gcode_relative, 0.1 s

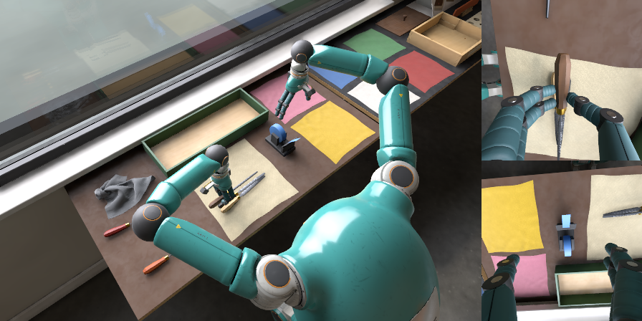R 543 -274 250, 0 0 -100, 0 100 0, 126, tips 0 -75 146, 12 74 147, -12 74 147. L 476 116 83, -1 -1 -100, 100 8 -1, 13, tips 0 15 144, 12 -16 146, -12 -15 146. Base. Camera -69 425 1119, 49 -35 -80, -61 -79 -2

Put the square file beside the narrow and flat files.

T2 G91 G1 X0.0 Y-9.4 Z-4.4 A0.1 B0.1 C0.2 S0.2
